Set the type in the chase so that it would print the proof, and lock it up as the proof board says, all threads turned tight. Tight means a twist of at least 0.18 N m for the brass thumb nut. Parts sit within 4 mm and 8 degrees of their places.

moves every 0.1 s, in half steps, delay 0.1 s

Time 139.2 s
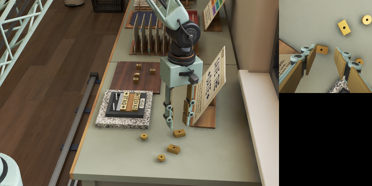C531 R536711557498600502404499470048e468535528

R506500497
R500500500497500496500
hold
hold
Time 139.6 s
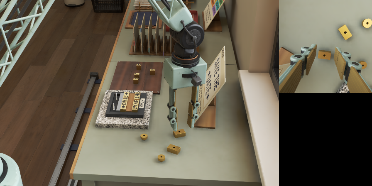C531 R537711557500600501404500472048e468535528

R496510513
R493522525
R490534534
R490536534
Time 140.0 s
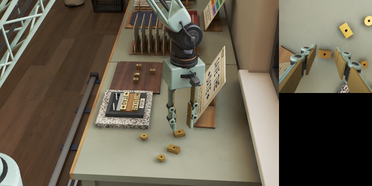C531 R536714560500600500404500471048e469538532

R493532523
R495526511
R500516502
hold
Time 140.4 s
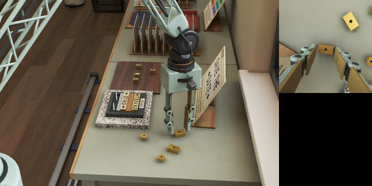C531 R535720564500600500404500471048e472541535

hold
R498500500
hold
R500500500500500500483
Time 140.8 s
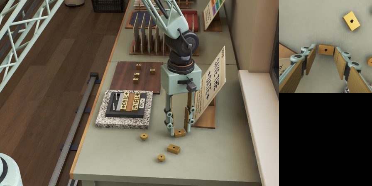C531 R535721564500600500404500471048e472541535

hold
hold
hold
hold
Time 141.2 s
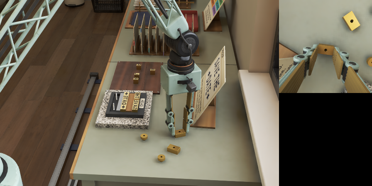C531 R535721564500600500404500471039e472541535

hold
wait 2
R500478500
R494454503500498500500
R478440517500488500500
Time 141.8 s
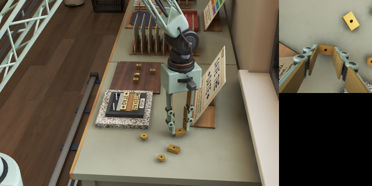C531 R534716564500600500404500471039e469538534

R459442538500476500500
R433452560498462500500
R414466576498452502500
R404480584500446502500
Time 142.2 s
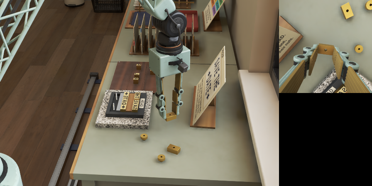C531 R521706576502600499415501447039e455530538

R402484584501446504500
R402488584503446504500
R403494586503444504500
R401500586503444506500
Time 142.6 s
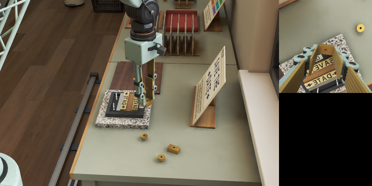C531 R500703594502600499444500417039e442527547

R403504586501446506500
R406508583501448504500
R415508574503452504500
R437506555505464503500
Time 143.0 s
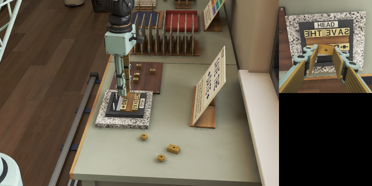C531 R478705613502600498484499401039e432527557

R458504536505476505500
R480502517
R495502505
R502502498500500502500
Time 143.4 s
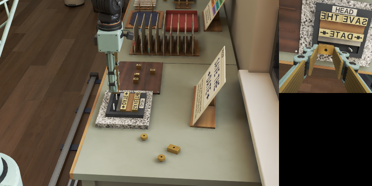C531 R474705617500600500491500400039e430527559

hold
hold
hold
R500502502
R500506502
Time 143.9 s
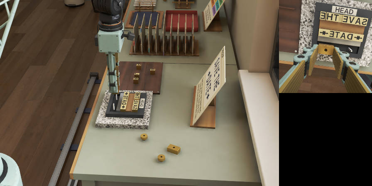C531 R474706617500600500491500400039e430527560

R500510500
R500510498
R500510500
R500512500
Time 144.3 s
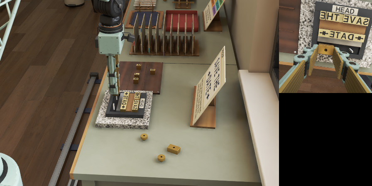C531 R474708616500600500491500400039e431528561

R500512500
R500510500
R500510500
R502510500
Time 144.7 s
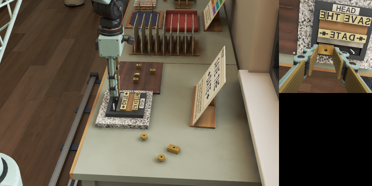C531 R474710617500600500491500400039e432530562

R502508500
R502506500
R500508500
R500510500
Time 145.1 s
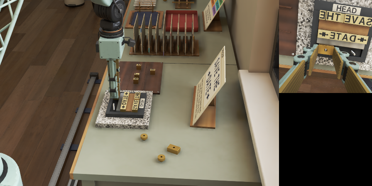C531 R475712616500600500491500400039e433531563

R500510502
R500508500
R500506500
hold
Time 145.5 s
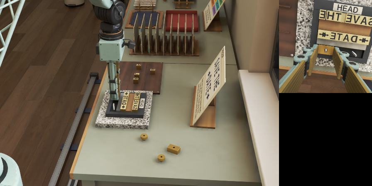C531 R475714617500600500491500400039e434532565

hold
R500500500500500500510
R500500500500500500508
hold
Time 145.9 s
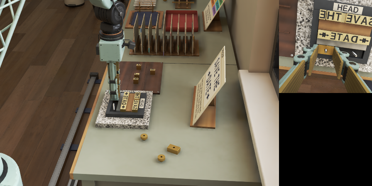C531 R475714617500600500491500400047e434532565

hold
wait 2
R500480500
R503462495500498500500
R517466477500490500500
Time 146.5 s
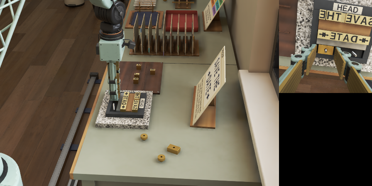C531 R475710616500600500492500400048e432530562

R535484459500482500500
R554498434500470500500
R567500414500462500500
R576504403498458500500
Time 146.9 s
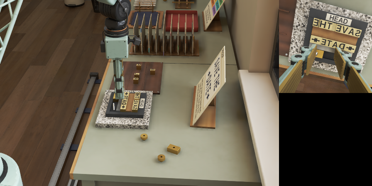C531 R484708606500600501509501400048e438528553

R577504401498456498500
R580504402498456498500
R580504402498456498500
R580504402497456496500
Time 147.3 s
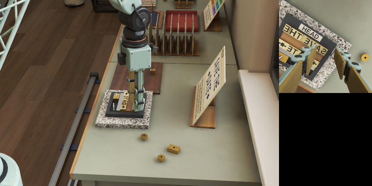C531 R503709582498600502545502411048e449528541

R579504400495456497500
R579504400495456497500
R579506400495456497500
R574506403495456497500
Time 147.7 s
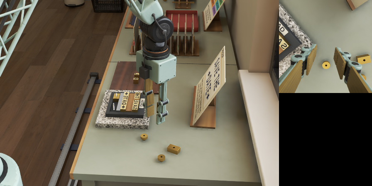C531 R520710561498600502572503430048e459530529

R569506414495460497500
R554504434495472495500
R535502459495482495500
R515500480
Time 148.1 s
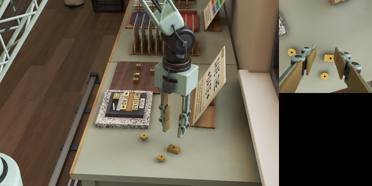C531 R531711547499600502585502448048e465532521

hold
R498500502498500498500
hold
hold
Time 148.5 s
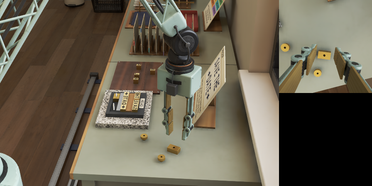C531 R532711546500600500586500450048e465532522

R495510491
R489522479
R484532470
R482534468
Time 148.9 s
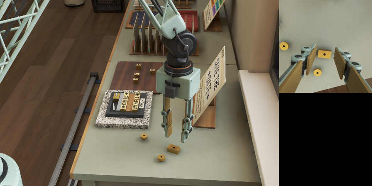C531 R530714543500600500586500450048e467533521

R487532478
R495526493
R498516500
R500508500
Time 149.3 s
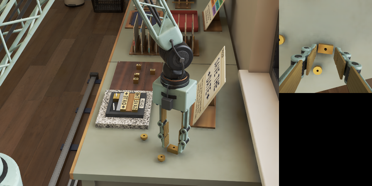C531 R528721539500600501586500449048e470535520

hold
hold
R500500500500500500483
hold
hold
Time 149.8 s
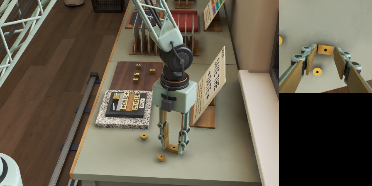C531 R528721539500600500586500450047e470535520

hold
hold
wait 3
R498478500
R495454505500502500500
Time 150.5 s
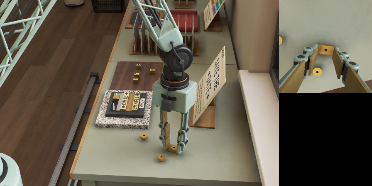C531 R528721539500600500586500450039e469534520

R481438521500510500500
R463442541500522500500
R438454567498536500500
R421468585500546502500
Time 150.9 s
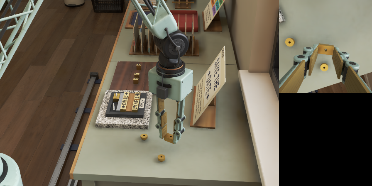C531 R522709545501600500580499439039e456526522

R414478595502550502500
R412482595503552504500
R410488595505552505500
R412496595505552505500
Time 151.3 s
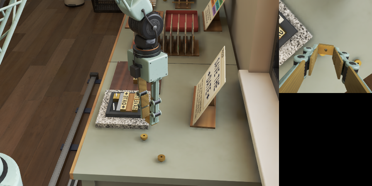C531 R501704568502600498546498411039e443522533

R410500597505552503500
R410504595505550503500
R413506591505548503500
R423508583505546505500
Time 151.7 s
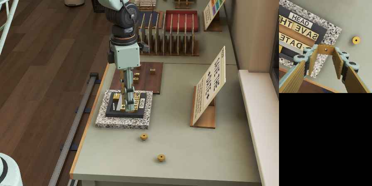C531 R482704588502600498510498400039e432521544

R442508564505534505500
R463506541505522503500
R482502519505512503500
R495500507
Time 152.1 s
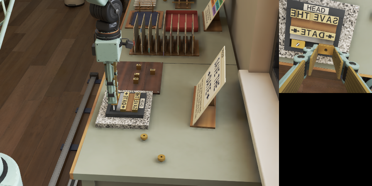C531 R473705597501600499491499400039e429522549

hold
R502500500
hold
hold
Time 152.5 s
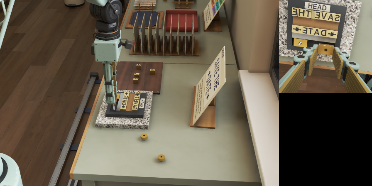C531 R473705598500600500491500400039e429522549

R500502500
R500504500
R500508500
R500510500
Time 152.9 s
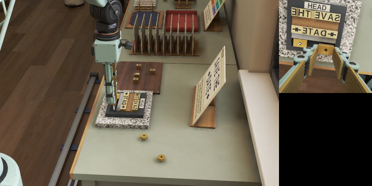C531 R473706597500600500491500400039e430523550

R500512502
R500510500
R500510500
R500510500
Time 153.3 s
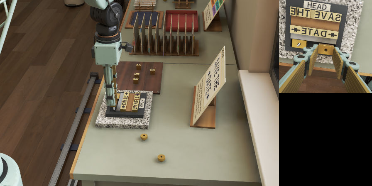C531 R473709598500600500491500400039e431524551

R500512500
R500510500
R500508500
R502506500
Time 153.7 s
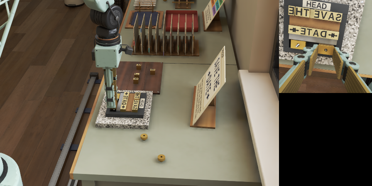C531 R473711598500600500491500400039e432525553

R502508500
R500510500
R500512500
R500510500
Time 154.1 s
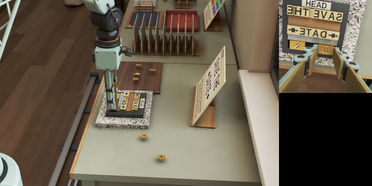C531 R473713598501600500491500400039e433526554

R500508500
hold
hold
R500500498500500500510
R500500500500500500508
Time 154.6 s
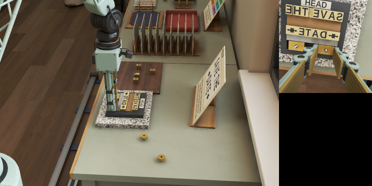C531 R473715598500600500491500400039e434527555

hold
R500500500
hold
hold
R500480500
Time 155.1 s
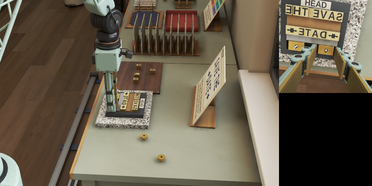C531 R473715598500600500491500400048e434527555

R504464499500496500500
R519466493500486500497
R539482487500472500493
R562492479500456500500
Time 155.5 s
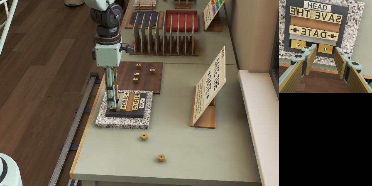C531 R476709597500600500498500400047e433524550

R577496471500442500493
R580502463498436500500
R570504452498436498500
R561506445500436498500
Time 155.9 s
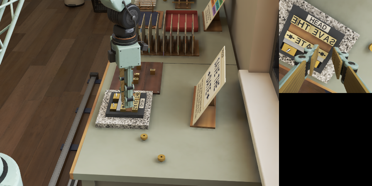C531 R493708589499600500546501411037e442526545

R550506435499436496500
R540508426499436496500
R531508419497436496500
R527510420497440496500
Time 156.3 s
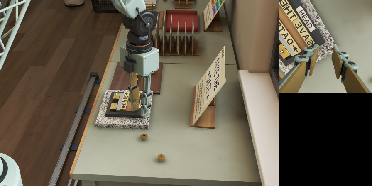C531 R502710575499600501579502438037e449527537

R516506439498454498500
R509504460498470498500
R504504481496486499500
hold
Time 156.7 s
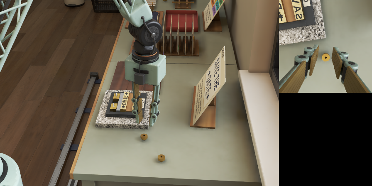C531 R505711564499600502594501465037e451526532

R500500500
hold
R500500500
hold
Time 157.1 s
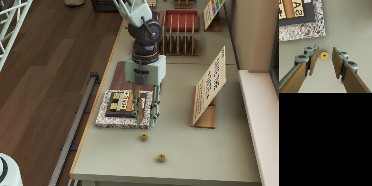C531 R505711563500600500594500465037e451526533

hold
hold
hold
R497512490
R493526481
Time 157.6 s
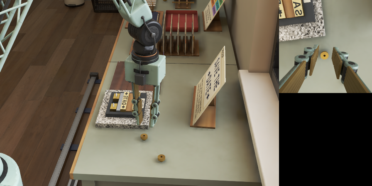C531 R505711563500600500594500465037e452527533

R490536473
R488538473
R494534483
R497528494
